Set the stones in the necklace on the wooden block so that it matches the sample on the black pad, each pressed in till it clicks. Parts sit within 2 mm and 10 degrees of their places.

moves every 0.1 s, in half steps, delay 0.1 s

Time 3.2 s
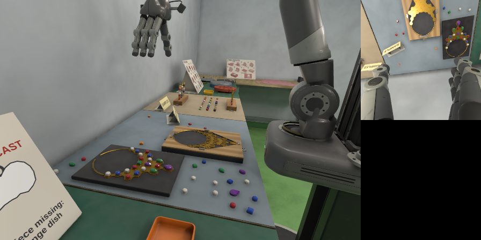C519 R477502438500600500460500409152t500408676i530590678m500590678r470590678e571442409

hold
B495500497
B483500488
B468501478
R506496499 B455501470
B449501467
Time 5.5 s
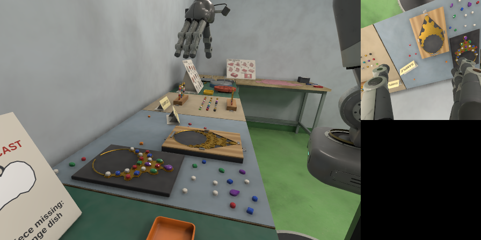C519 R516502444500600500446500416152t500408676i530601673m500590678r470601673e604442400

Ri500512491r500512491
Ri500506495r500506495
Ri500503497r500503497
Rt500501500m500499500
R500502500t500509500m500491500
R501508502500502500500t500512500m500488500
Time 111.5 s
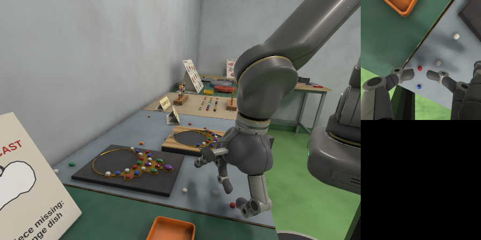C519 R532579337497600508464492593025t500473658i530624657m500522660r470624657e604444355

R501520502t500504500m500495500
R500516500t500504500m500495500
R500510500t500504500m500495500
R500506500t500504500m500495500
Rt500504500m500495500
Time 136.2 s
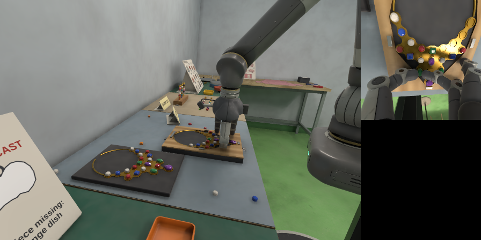C519 R541578408503600509524491597006t500482658i530601673m500512660r470601673e604440374

R500504500
hold
hold
Rt500502499i500499501r500499501
R500500500t500501500i500499500m500498499r500499500
Rt500499500i500499500m500501500r500499500
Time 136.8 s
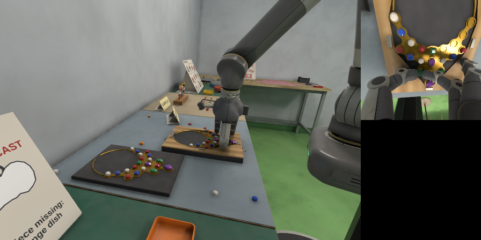C519 R541578408502600510524490597006t500482658i530602673m500512660r470602673e604440374

R500498500t500498500i500500499m500502500r500500499
R502492504496500500500t500496500i500501500m500504500r500501500
R503488507494500501500r500501500
R505488515490500502500t500499500i500510495m500504500r500509495
R507492519488500503500i500515490r500516490
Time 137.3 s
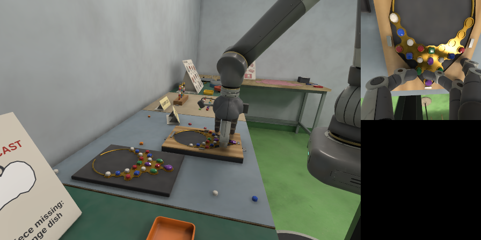C519 R541577409502600507524493597012t500479658i530603672m500515660r470602672e605440375

R503502516490500502500t500501500i500514490r500518488
R502510508i500512491
R501514502498500501500i500509493r500508494
R501518502
R502518504t500500501
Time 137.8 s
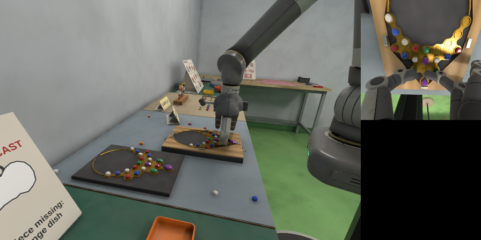C519 R542577411500600500524500597014t500480657i530622659m500517660r470622660e605440378

Rr500501499
Rt500499504
hold
R502510504t500494505m500505500
R502502504t500491505i500501499m500507500
R501492502t500490505
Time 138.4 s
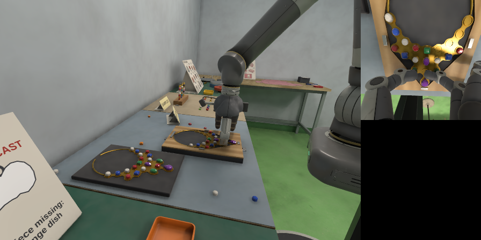C519 R542578412499600499524501597017t500480656i530624658m500520660r470623659e604440378

R499480494t500490505
R495474485t500495502r500503498
R487480459504500498500t500500499i500502498
R478490431t500503498
R469498397504500498500t500503498r500501499
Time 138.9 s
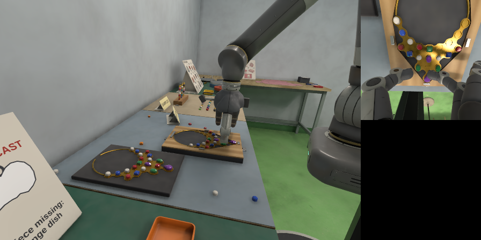C519 R541573408500600501524499597030t500471660i530623658m500524660r470624658e609439378

R462500378504500500500
R461500370506500499500e485508450
R461500370504500498500
R460502368504498498500
R463504374
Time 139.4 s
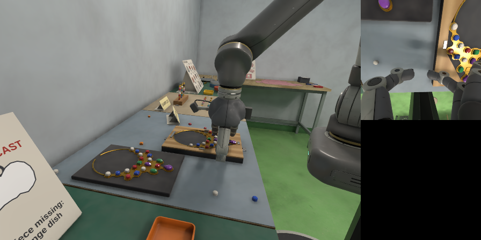C519 R532573375501600506524494597028t500473658i530623659m500524660r470625657e606440367

R468512391502500499500
R475520414
R485524450500500500500
R493522481
R496512497
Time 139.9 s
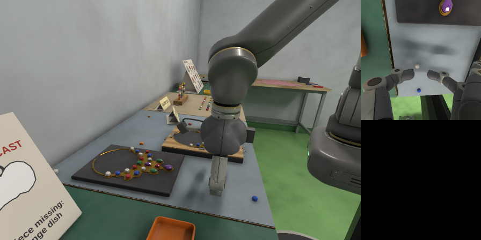C519 R524577348503600509524490597028t500473658i530623659m500524660r470625657e599446352

hold
hold
hold
R501508502t500504500i500502498m500495500
R500518500
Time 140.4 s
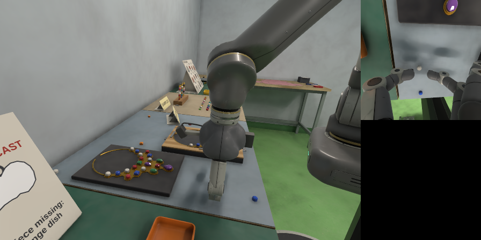C519 R524578348502600509524491597028t500473658i530623659m500524660r470625657e598447352

R500522500t500504500m500495500
R502520499t500504500m500495500
R503514501m500495500
R501510502t500504499m500495499
Rt500504499m500495500
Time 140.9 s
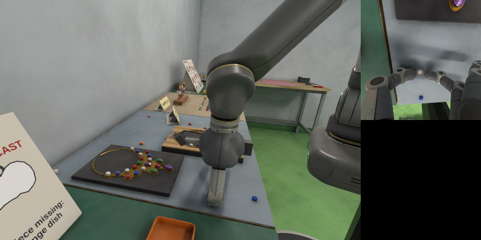C519 R524583348502600509524491597014t500479659i530622659m500516660r470625657e595449350

Rt500504499m500495500
Rt500504500m500495500
Rt500504500m500495500
Rt500500499m500498499
R500500500t500501498i500500499m500496497r500495504
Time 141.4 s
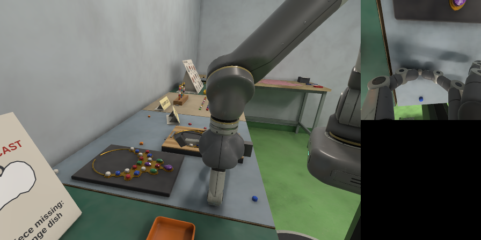C519 R524584348502600508524491597005t500483659i530622659m500511661r470625657e596448350

R501500502i500496504m500495496r500493506
R502488513t500504498i500494505m500494497r500493506
R502476528i500494504m500495498r500492506
R503464554i500495504r500492506
R504458580i500494504r500492506
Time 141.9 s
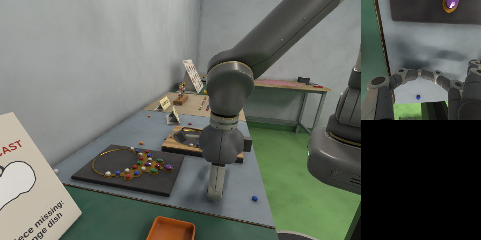C519 R525580352502600508524491597005t500482658i530614666m500511660r470616664e598446354

R507462605i500494504r500492505
R510472619500498500500i500497502r500492505
R508486625i500496502r500494504
R509496626i500496502r500494504
R509500626e490500525
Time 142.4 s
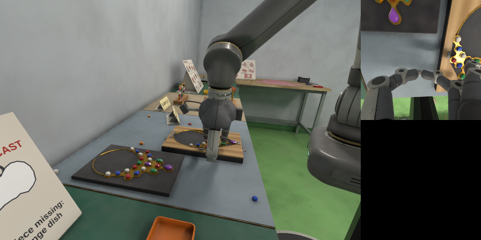C519 R526573380502600508523492597005t500482658i530609669m500511660r470605671e601442366

R509500626i500495502r500498501
R509500626502498499500
R510500624i500496502
R509500608
R507500590
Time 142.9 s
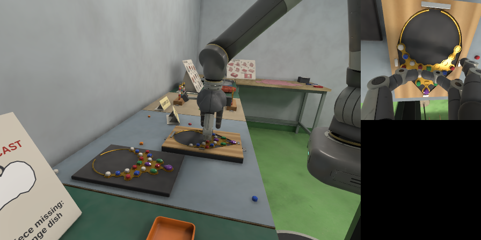C519 R528573415502600508522492597005t500482658i530601673m500511660r470602673e596443374

R503500563
R502502537
R501502515
R500504504
hold
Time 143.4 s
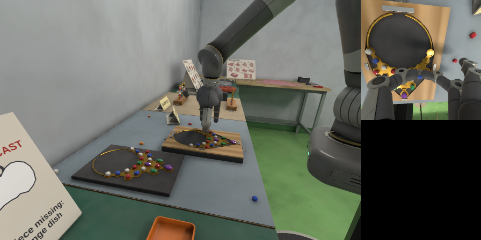C519 R528573430502600508522492597005t500482658i530600674m500511660r470602673e591445378

R499500498501500502500
hold
R500500500
R500502500
R502510499
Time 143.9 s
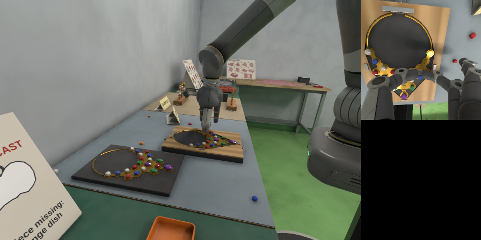C519 R528573430501600508522491597005t500482658i530600674m500511660r470602673e591445378

R502520499501500497500
R501520502
R501516502500500500500
R501510502
R500508500
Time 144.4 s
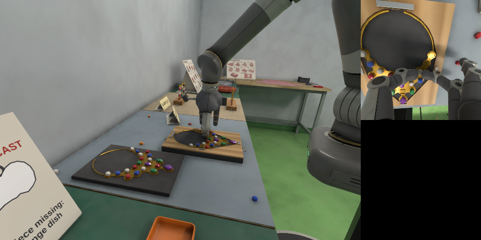C519 R529578430502600509522491597005t500482658i530600674m500511660r470602673e588446378

hold
hold
hold
Rt500502499m500497499
R500500500t500499500m500499500
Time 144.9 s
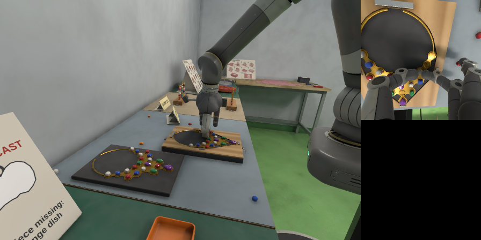C519 R528578430502600509522491597005t500482658i530600674m500511660r470602673e588447378

R500498500t500498500m500502500
Rt500497500m500503500
R501494502498500501500t500496500m500504500
R503490507496500500500t500499500i500510494m500505500r500509494
R505490515490500502500i500515490r500515490
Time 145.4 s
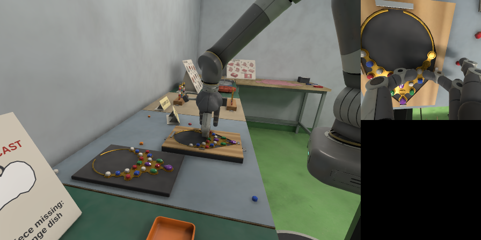C519 R529577431502600507522493597013t500479658i530602673m500515661r470604672e588446379

R505492520486500504500t500501500i500516490r500516489
R502500514490500502500t500501500i500512492r500513490
R501508506i500509494r500509493
R500516500i500507495r500506495
R501518502
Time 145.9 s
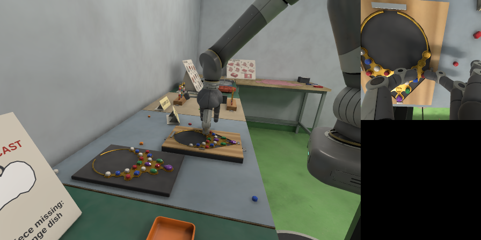C519 R529577433500600500522500598013t500481656i530622659m500517661r470623658e588446383

R502518504500500500500
Rt500500503i500502498
Rt500499504
Rt500499505
R502512504t500493505i500503497m500505499
R503504505t500487506m500509500
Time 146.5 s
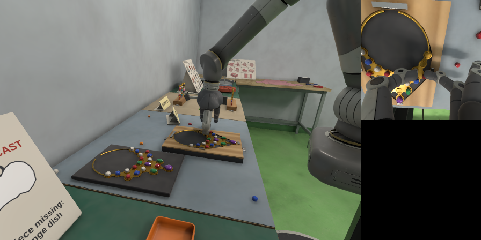C519 R529578433500600499522501598013t500481655i530622659m500517660r470624657e587447384

R503494505t500486506m500508500
R498482505t500486505i500504496
R493474514t500490503
R481480549504500498500t500499499
R469490583505500497500t500504498
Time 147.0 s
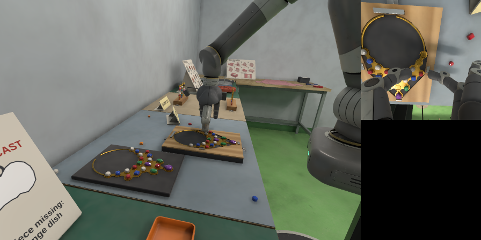C519 R528573437500600500522500598036t500466661i530622659m500526660r470624657e589446384

R458500604507500497500t500505498
R457504611508500498500t500504498
R457512606509500500500
R463522595507500501500
R478524561504500500500
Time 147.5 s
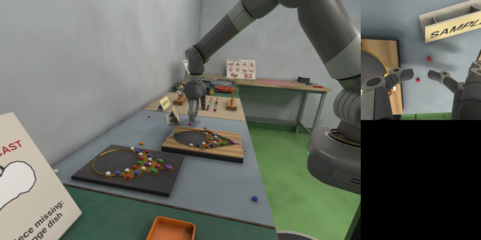C519 R516575464502600507522493597031t500471658i530622659m500526660r470624657e573457393

R491520528
R496510506504500503500
hold
hold
hold
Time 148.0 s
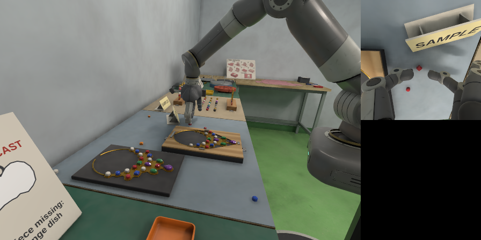C519 R514578471502600508522491597031t500472658i530622659m500526660r470624657e568462398

R500510500t500504500i500503497m500495500
R500520500
R500522500m500495500
R502518499t500503500m500495500
R502514499t500503500m500495500
